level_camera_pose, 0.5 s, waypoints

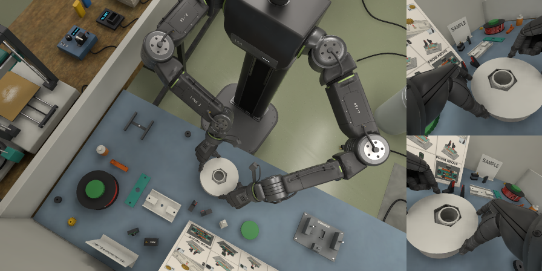R 30 969 206, 19 95 -25, -81 1 -59, 53, tips 10 -5 105, 10 84 105, 5 38 54, -9 35 48, -18 34 44. L 98 973 109, -20 93 32, 82 -2 57, 51, tips 11 5 105, 11 -81 106, 5 -38 54, -9 -36 48, -18 -35 44. Base. Camera 1027, 1 95 31, 100 -1 0
R508742302519595475419501441053t500500500i500500500m500500500r500500500l500500500 L525743277480593532582498557051t500500500i500500500m500500500r500500500l500500500 B500500500

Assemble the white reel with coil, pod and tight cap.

R507744303519595476419501442037t505508502i502497501 L524746279480592533582497557037t504497501i501499500m500501501r500501500l500501501
